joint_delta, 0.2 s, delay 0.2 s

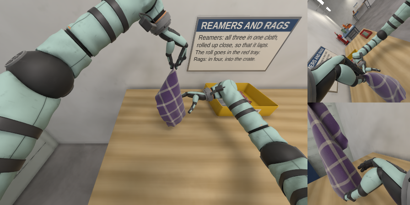R joints 60 41 -21 66 142 -97 32, 569 -137 137, -56 66 -50, 76 64 0, 72, tips 13 -3 104, 18 81 105, 3 82 105. L joints 116 26 -54 50 141 -101 2, 550 -73 342, 0 -1 -100, -9 100 -1, 0, tips 12 -31 105, 19 -41 105, 3 -43 102. Torso joints 208. Base. Head 0 30. Camera 174 -1 490, 77 0 -64, 0 -100 0

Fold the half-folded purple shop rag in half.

R468494498556471538506500t500500500i500500500m500500500 L500500500499500500500500t505471486i495521489m500504498 B500500500 E500499
